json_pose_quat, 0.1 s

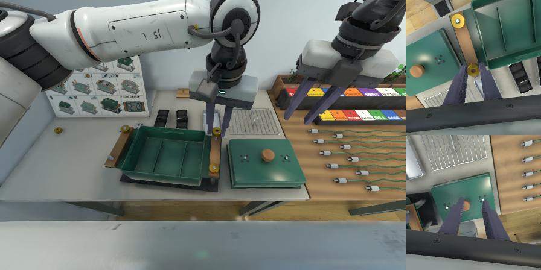R 399 -250 1013, 0 0 -100, -36 -93 0, 38. L 386 -41 967, 0 0 -100, 27 96 0, 26. Base. Head 0 55. Camera 142 0 1294, 57 0 -82, 0 -100 0
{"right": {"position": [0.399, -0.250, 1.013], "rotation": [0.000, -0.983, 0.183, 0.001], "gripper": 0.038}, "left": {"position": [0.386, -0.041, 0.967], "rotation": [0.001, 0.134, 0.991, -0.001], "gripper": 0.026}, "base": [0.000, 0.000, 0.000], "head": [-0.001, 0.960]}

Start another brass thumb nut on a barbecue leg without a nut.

{"left": {"position": [0.387, -0.040, 0.965], "rotation": [0.001, 0.132, 0.991, -0.001], "gripper": 0.000}}
